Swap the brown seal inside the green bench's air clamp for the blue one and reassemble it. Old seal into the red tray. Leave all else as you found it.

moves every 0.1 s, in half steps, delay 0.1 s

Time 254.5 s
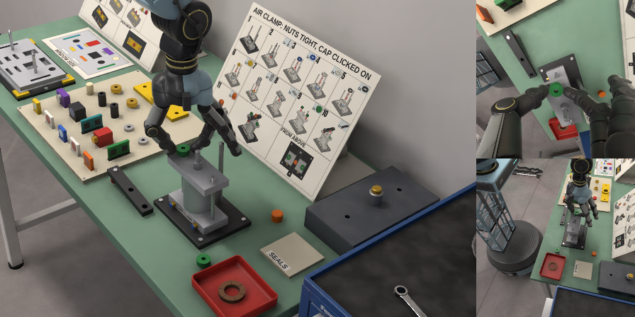C537 R481705535500600500596500529025t500475675i530602673m500524677r470602674e419551486

R500500498500396500500
R500500500500396500500
R500500500500396500500e522518453
R500500500500398500500m500498499
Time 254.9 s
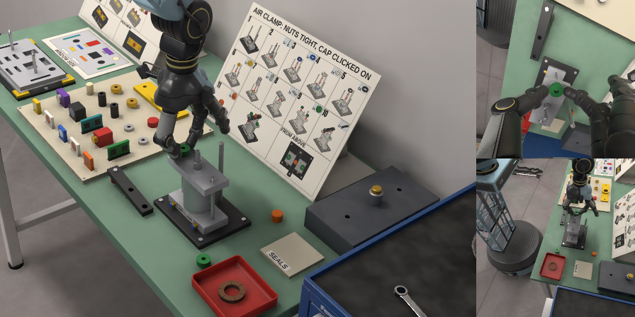C537 R481705535500600500549500587025t500476675i530602673m500524677r470602674e422554477

R502500500500404500500t500498501i500523484m500501500r500523484
R500500500500430500500t500504499i500520486m500491498r500520486
R498500500500462500500t500511496i500510493m500480493r500510493
R498502500500518500500t500518493i500495503m500472489r500495504e500498502
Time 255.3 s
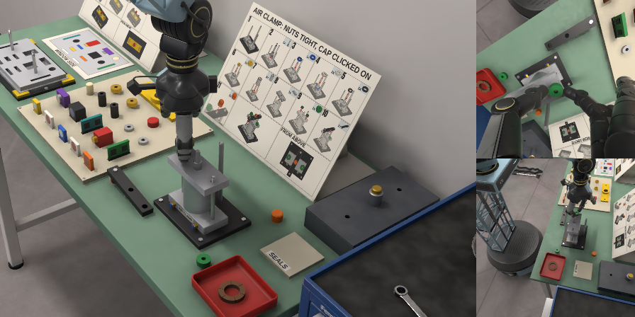C537 R481705535500600500485500599026t500475675i530618663m500524677r470617663e426558469

R500502500500570500500i500492506m500474489r500492506
R500500500500598500500i500492506m500474489r500492506
R500500500500604500500i500492505r500492505
R500500500500604500500i500492505r500492505
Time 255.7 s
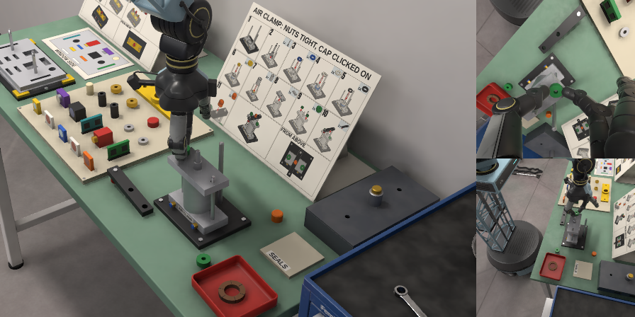C537 R481705535500600500521500598021t500477674i530612667m500522677r470612667e425556473

R500500498500604500500i500492505r500494504e479486541
R500500498500604500500i500492505r500494503
R500500498500604500500i500492504
R500500500500604500500
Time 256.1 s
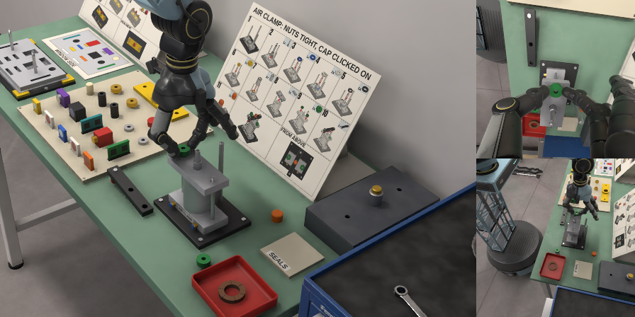C537 R481705535500600500583500556021t500477674i530603673m500522677r470604672e420552483

R500500498500604500500r500496502
R500500498500600500500i500497501r500495502e483492537
R500500498500570500500
R500500498500530500500r500496501
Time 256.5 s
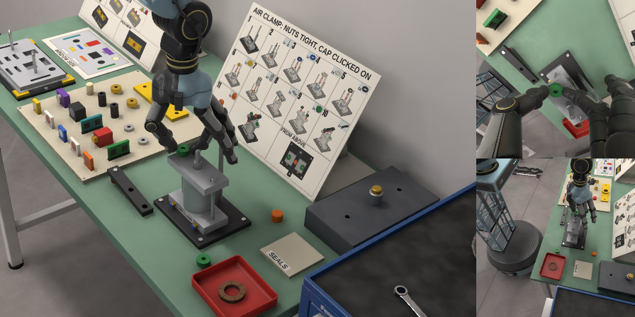C537 R481705535500600500599500485021t500477674i530597675m500521677r470598675e416550491

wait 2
Rt500510497m500484494
Rt500502499m500497499r500501500
Rt500499500m500501500
hold
Rt500499500
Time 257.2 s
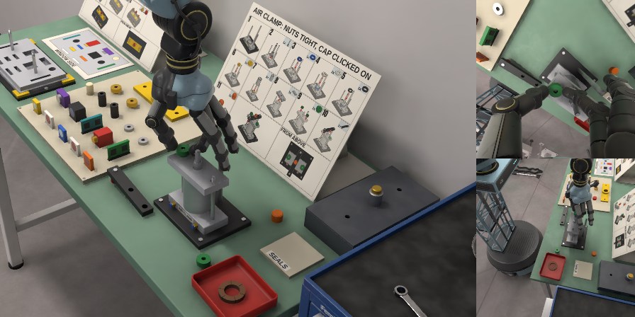C537 R481705535500600500596500471024t500475675i530595676m500523677r470596676e416550493

Rm500501500
R500498500
R498488500
R498470500m500499500
R500450500i500505497m500500499r500505498
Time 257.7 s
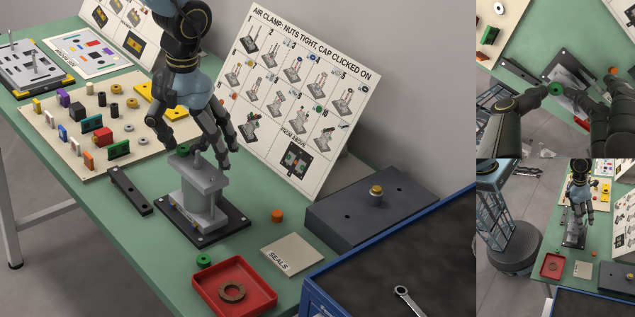C537 R481703535500600500596500472026t500475675i530595676m500524677r470595676e415550492

R503438494t500497500i500516492m500502500r500516491
R508442473498494500500t500496501i500517491m500503501r500520489
R515460445498486500500i500520487m500503501r500518488
R523490416500476500500i500514489m500502501r500514490
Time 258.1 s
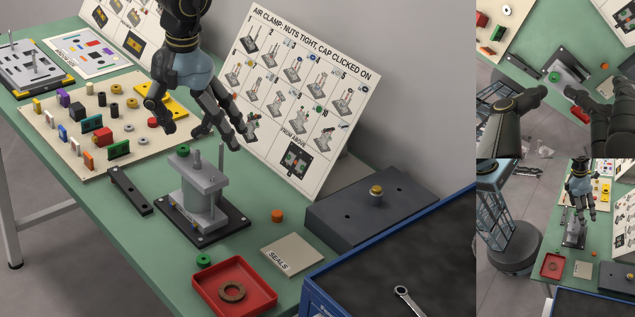C537 R482692531500600500597500475030t500472675i530610668m500526677r470613667e408545490

R529518399500468502500i500511491r500505496e518506443
R528540397500464502500i500507495r500509492e532516441
R527554403500464500500r500505496e539524446
R522566410500464500500r500505496e546530449
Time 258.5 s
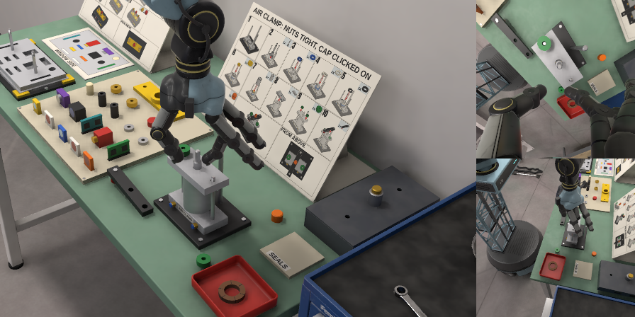C537 R487696511500600500600500498032t500471676i530624658m500527678r470621660e410546479

R521576418500464498500e552536453
R519588429500466498500e557544456
R514594442500468500500t500499500
R510596458498470500500
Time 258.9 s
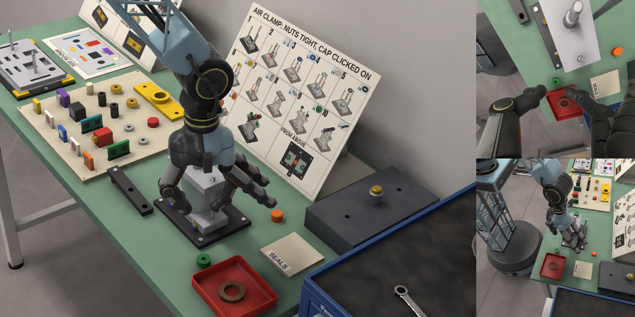C537 R491713495500600501597500523033t500471676i530624657m500527678r470623658e421553469

R508586473498476498500
R504564487500488498500
R499538496
R498516498500500498500
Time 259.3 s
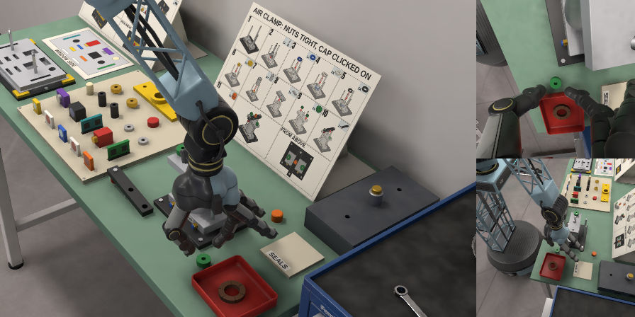C537 R493729490499600500593501537033t500470676i530624657m500527678r470623659e432564465

R500504502
hold
hold
R500508500
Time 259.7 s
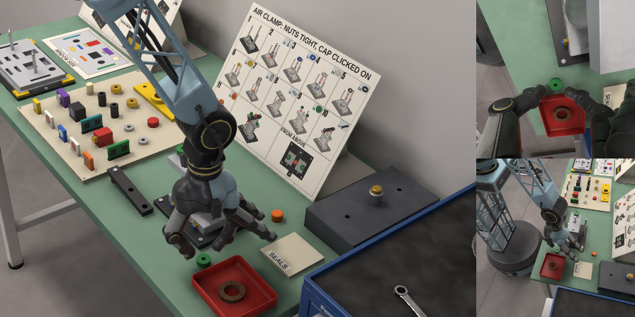C537 R493730490500600500593500537033t500470676i530624657m500527678r470623659e433565465

R498516502
R500526502
R500530500
R500526500
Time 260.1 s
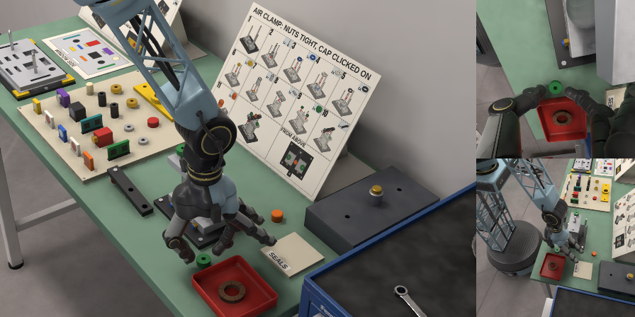C537 R493734490500600500593500537033t500470676i530624657m500527678r470623659e435567466

R500518500t500501500m500498500
R500510500t500504500m500495500
hold
Rt500504500m500495500
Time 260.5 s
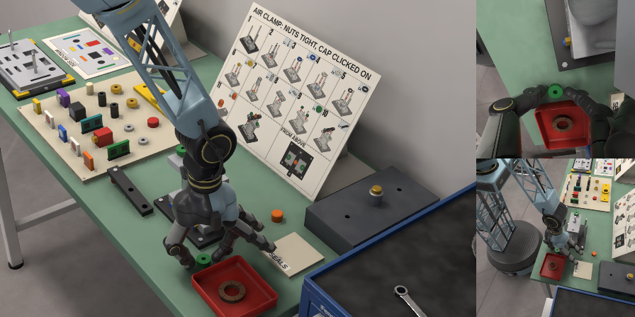C537 R493737490500600500593500537029t500472676i530624657m500525678r470623659e438569467

Rt500504500m500496500
Rt500504500
Rt500502499m500496498r500501499
Rt500506498i500495504m500489496r500498501
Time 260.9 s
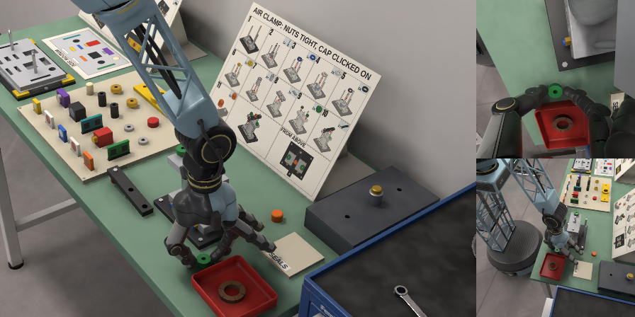C537 R493737490500600500593500537024t500475676i530624657m500522678r470623659e438569467

Rt500510496i500493506m500483493r500494505
Ri500493506m500483494r500492507
R500498502t500511496i500492506r500493505
R500482500t500510497i500492506r500495504
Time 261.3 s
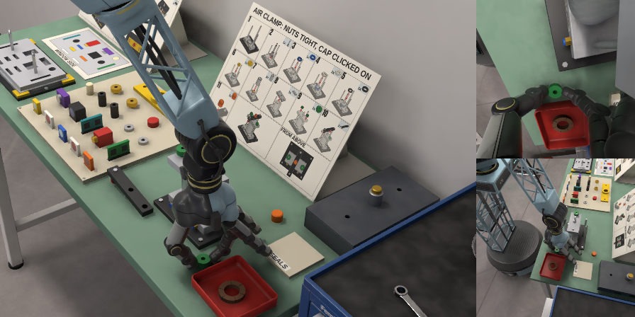C537 R493738490500600500593500537022t500475675i530618663m500520677r470614666e438569467

R500462500i500492506r500495503
R500432500i500492505r500494504
R498410502500496500500i500492505e445452481
R500390502500476500500i500493504r500495503
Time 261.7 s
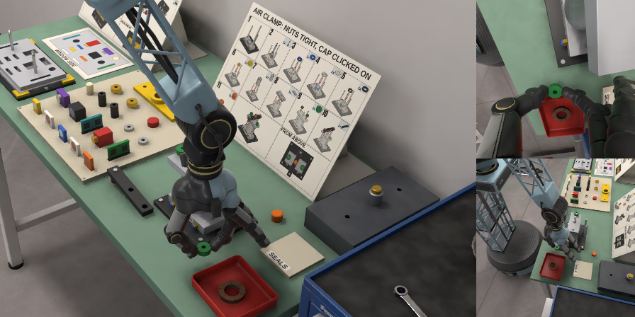C537 R493728490500600500593500537022t500475675i530608670m500520677r470607670e433564466

R500382502500454500500i500493504
R501376508500432502500
R502376518500418502500i500496502r500498501
R507380533500412502500
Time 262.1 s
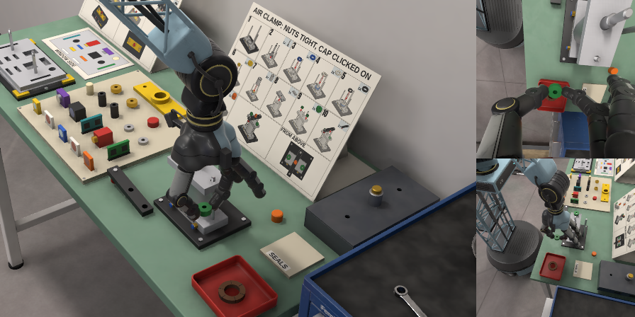C537 R493703491501600500573500568022t500475675i530600674m500520677r470603673e419553460

R509392549500412502500i500497501r500498501e465482481
R512436571500418502500e500502488
R513484583500426502500i500497501r500497501e534522497
R513538581500438502500e561540504
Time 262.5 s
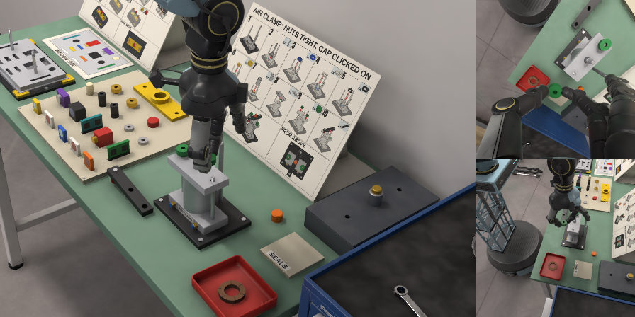C537 R494685503500600500521500598022t500475675i530597675m500520677r470602674e411549457

R511568565500452500500e570548507
R505568540500472500500i500499501r500496502
R502550514
R500524502502498498500
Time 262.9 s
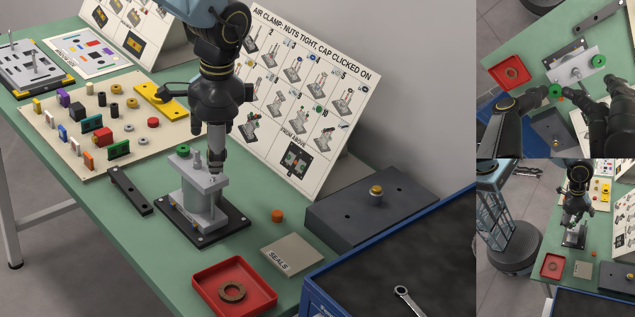C537 R497697514499600499492501600022t500475675i530596676m500520677r470598675e423557458

R498508500
hold
hold
R500510500
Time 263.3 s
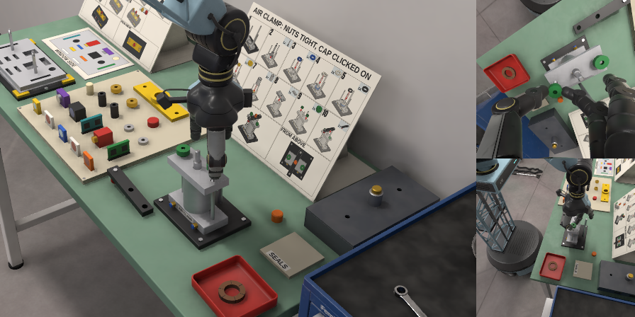C537 R497699514500600500492500600022t500475675i530595677m500520677r470596676e425558458

R498520498
R498524500
R498520500
R500514500
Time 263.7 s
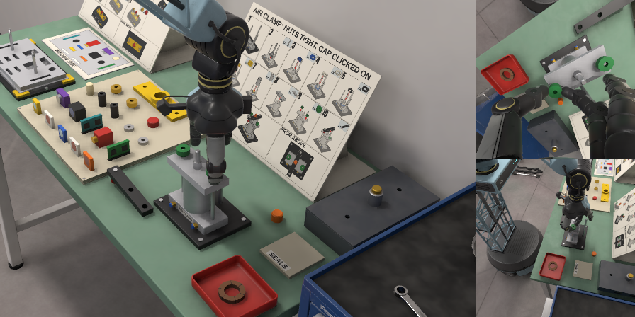C537 R496703514500600500492500600022t500475675i530595677m500520677r470596676e426560458

R500512500500508500500
R500508500500540500500
R500504500500576500500
R498500500500596500500e488482542
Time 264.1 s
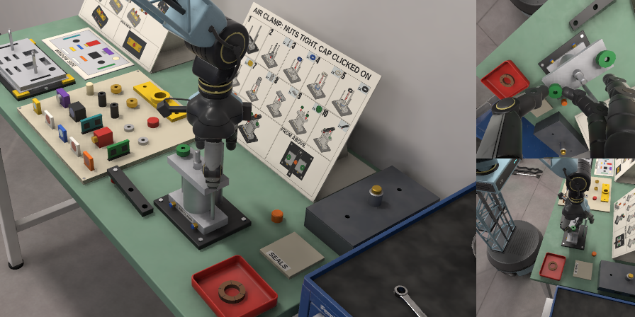C537 R496705514500600500510500599021t500476675i530595677m500521677r470596676e427560460

R498500500500602500500
R498502498500602500500
R498502500500602500500
R498500500500604502500
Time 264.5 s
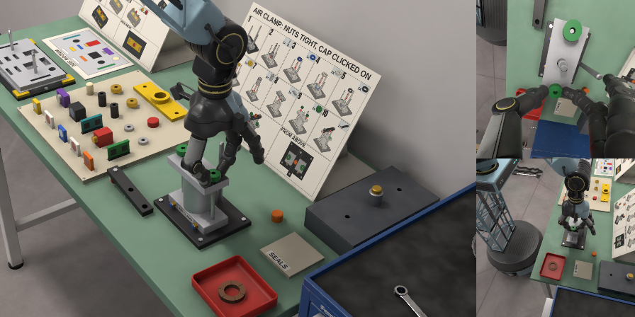C537 R496705514501600500574499567021t500476675i530595677m500521677r470596676e425556470

R498500500500604502500e492490544
R498502500498604500500
R498502500498606500500
R498500502500602500500
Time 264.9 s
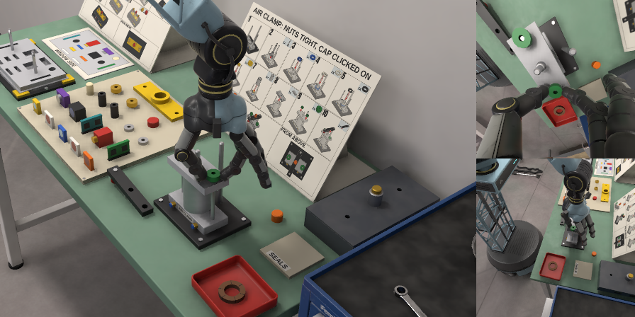C537 R496705514500600500600500498021t500476675i530595677m500521677r470596676e423554479

R498500500500570500500e493498525
R498500500500530500500
hold
hold
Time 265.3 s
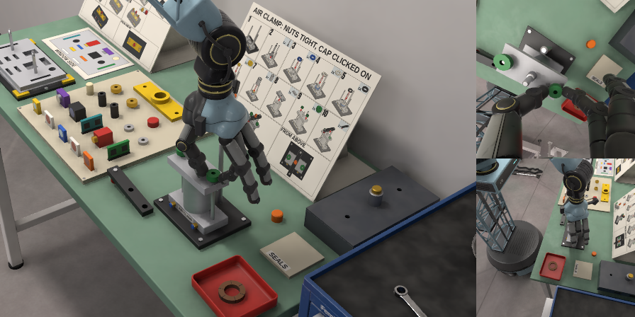C537 R496705514500600500591500458022t500476675i530595677m500521678r470596676e421553485

R498502502500508500500t500508497m500486495r500499500
R498502502500510500500t500503499m500494498
R498500502500472500500t500499500m500500501r500501500
R500500500500426500500m500501500r500501500
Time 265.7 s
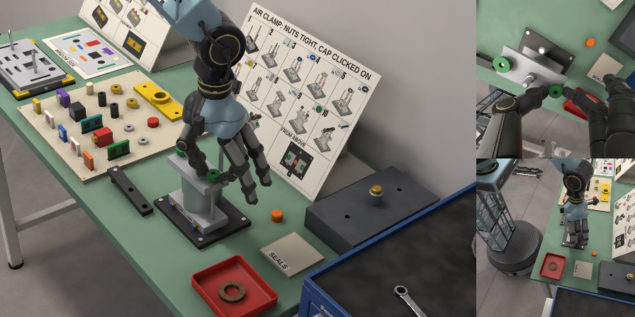C537 R496705514500600500589500455023t500476675i530595677m500522678r470595676e421553486

R500502500500400500500t500499500
R500502500500394500500t500499500m500500499
R500500500500394500500t500498500e515512449
R500498500500396500500
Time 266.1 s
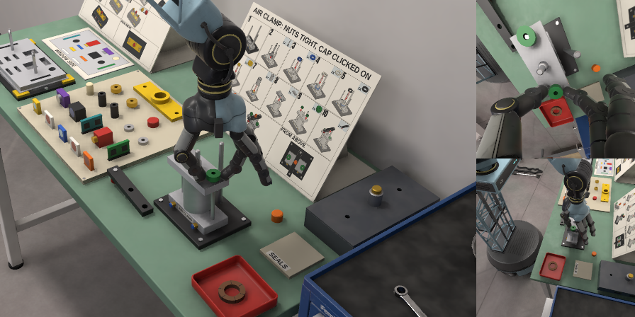C537 R496705514500600500597500525026t500474675i530595677m500524678r470596676e422554479

R500500498500396500500t500499500
R500500500500396500500
R500500500500398500500t500501500e515520447
R500500500500400500500
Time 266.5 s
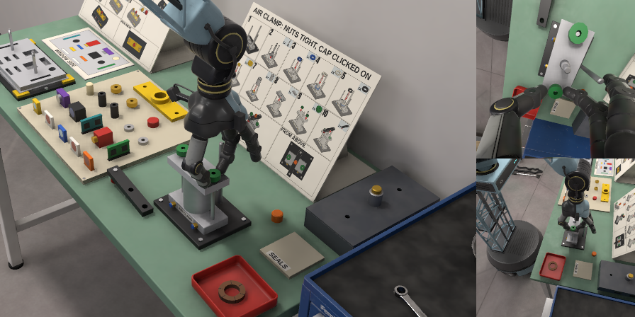C537 R496705514500600500553500585028t500473675i530595677m500524678r470596676e425556469

R500500500500404500500t500500501i500526484r500526483
R500498500500428500500t500503500i500530480m500497500r500529481
R500496500500462500500t500503499i500524483m500494498r500523484
R500496498500518500500t500511496i500504497m500483494r500503498
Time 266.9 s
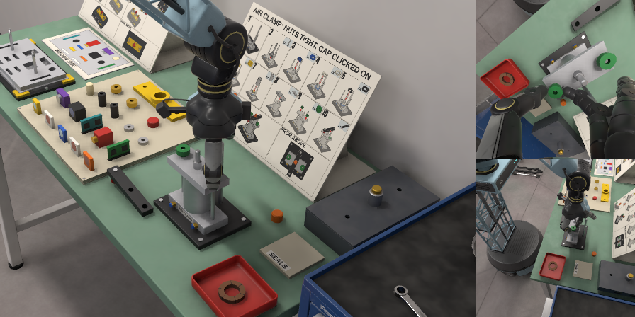C537 R496705514500600500497500600026t500474676i530619662m500523678r470620661e427560460

R500498500500568502500t500517494i500494505m500473489r500495504
R500498500500596502500t500517494m500472488r500491507e490484542
R500498500500602500500t500517494i500492506r500491507
R500498498500602500500i500492506r500492506
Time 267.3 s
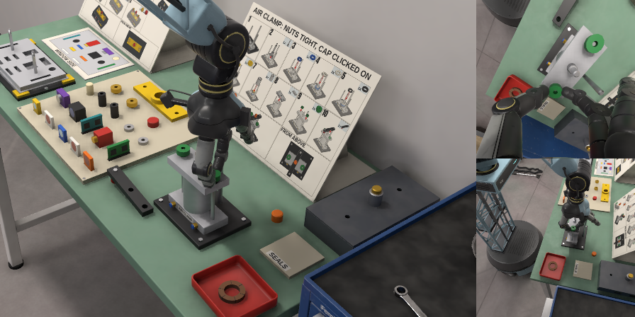C537 R496705514500600500543500590021t500476675i530616664m500521677r470616665e426558464

R500498498498602500500i500492505r500492505e486484544
R500498500498604500500i500493504r500496503
R500498498500604500500i500496502r500497502
R498498500500604500500i500494503r500496502
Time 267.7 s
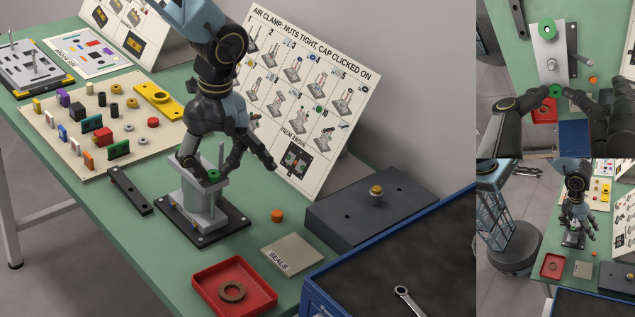C537 R496705514500600500593500536021t500476675i530606671m500521677r470608670e424555474

R498498498500604500500i500493504r500499501
R500498500500602500500t500515495m500476491r500499500e490492542
R500498500498580500500t500507498i500501500m500489497r500501499
R500498498498548500500t500500499i500505497m500499500
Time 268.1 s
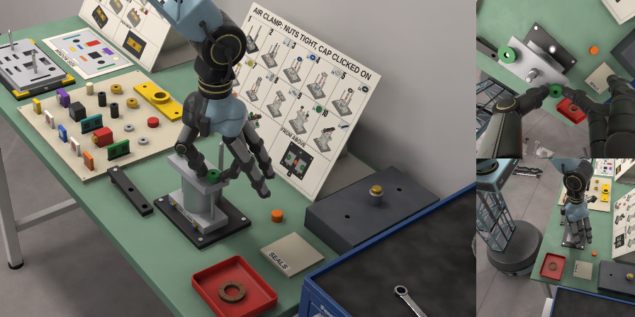C537 R496705514500600500593500464021t500476675i530600674m500521677r470606672e421553483

R498498500500492500500t500499500m500501500
R498500500500436500500r500501500
R500500498500404500500m500500499e512508454
R500500500500394500500t500499500m500500499
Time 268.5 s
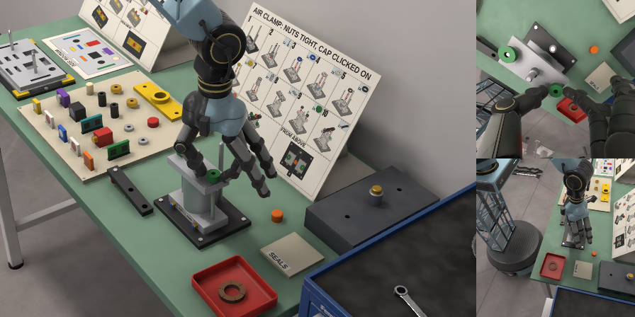C537 R496704514500600500598500480025t500475675i530605671m500523678r470607671e421553484

R500498500500394500500
R500500500500396500500
R500500500500396500500
R500500500500396500500e515516447
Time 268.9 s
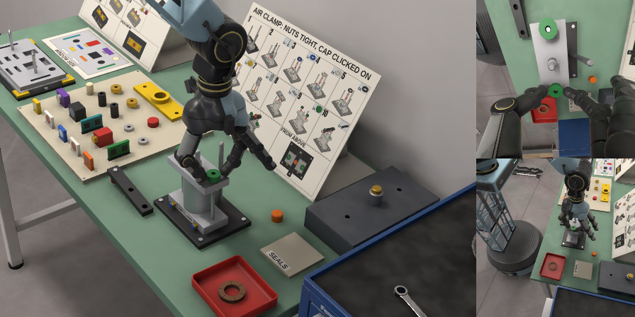C537 R496704514500600499584500554027t500474675i530605671m500524677r470607671e423555474

R500500500500396500500t500501500m500499500
R500500500500398502500
R500500500500400502500t500499501i500507496m500501501r500504497
R500500500502420500500t500502501i500519486m500502501r500518486
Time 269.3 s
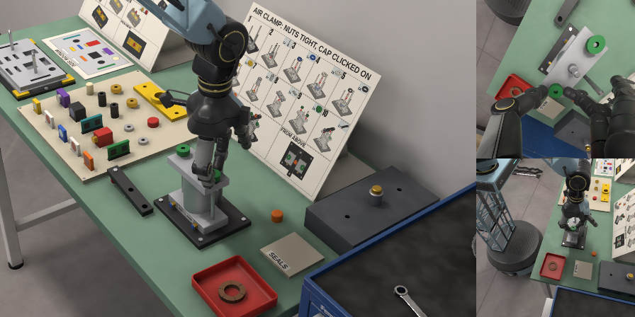C537 R496704514500600499524501597026t500474675i530606671m500524677r470607671e426558464

R500502498502450500500t500504499i500517488m500494498r500516487
R500500500500502500500t500512496i500505496m500482494r500507494
R500500502500556500500t500518493i500495504m500472489r500496503e493490525
R500500502500590500500t500518493i500491507m500472488r500492506
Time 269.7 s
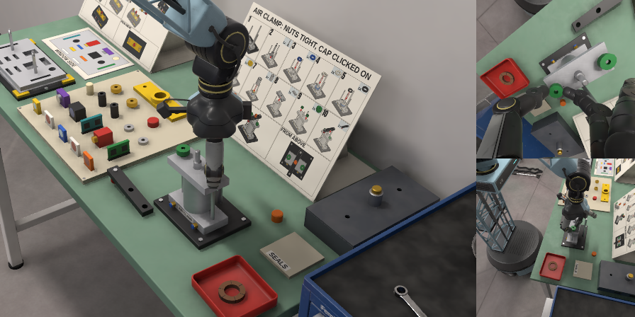C537 R496705514500600500504500600022t500477675i530619662m500522677r470620661e427560459

R500498500500600500500i500495504m500474489r500492506
R500498500500602500500i500497502r500492505
R500498500498602500500i500498501m500475490r500492505e488484544
R500500500500604500500t500517494r500492505
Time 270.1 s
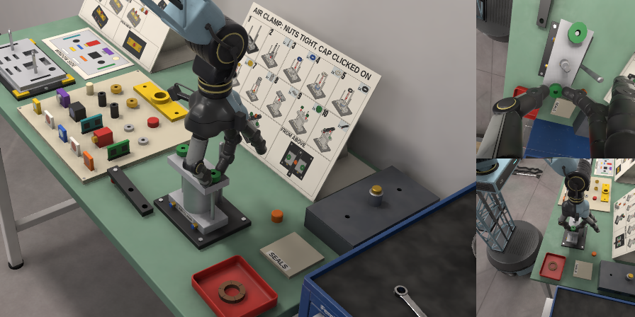C537 R496705514500600500569500572021t500477675i530610669m500521677r470610668e425556469

R500500498500604500500t500516494i500497502m500476490r500492505
R500498500500604500500i500495503r500492505
R500500500500604500500r500492504
R500498500500604500500m500477491r500494503
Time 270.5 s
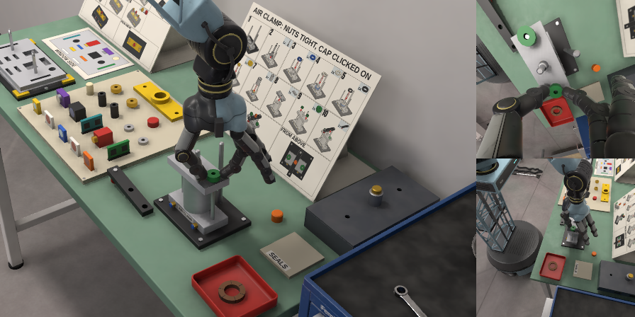C537 R496705514500600500600500505021t500477675i530606672m500521677r470601674e423554478

R500498500498588500500t500509497i500501500m500487496r500499500e490494534
R500500500498558500500t500501500i500502499m500498500r500504498
R500498498500510500500t500499500m500500499
R500500498500452500500m500501500
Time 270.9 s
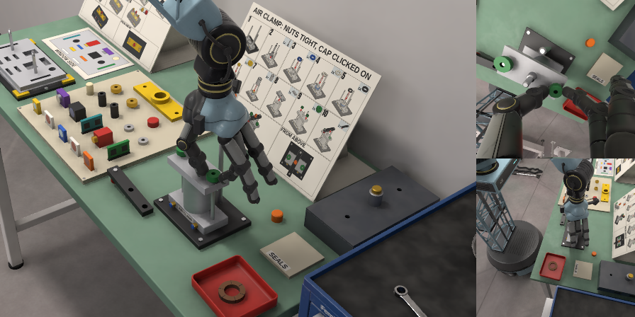C537 R496704514500600500588500453023t500476676i530606672m500522678r470600674e421553485

R500500498500412500500t500500499
R500500500500396500500t500499500m500501500
R500500500500394500500
R500500500500396500500
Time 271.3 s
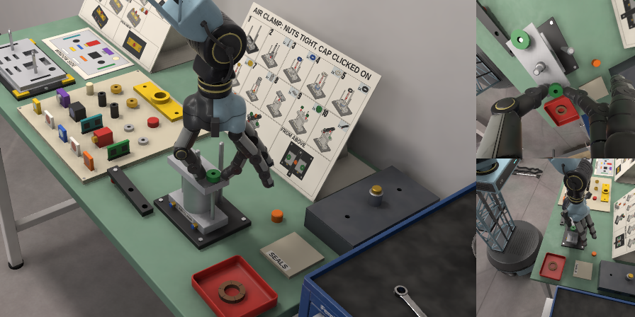C537 R496704514500600500599500513026t500474675i530606671m500524678r470601673e422553480

R500500500500396500500e515514447
R500500500500396500500
R500500500500396500500m500499500
R500500500500398500500
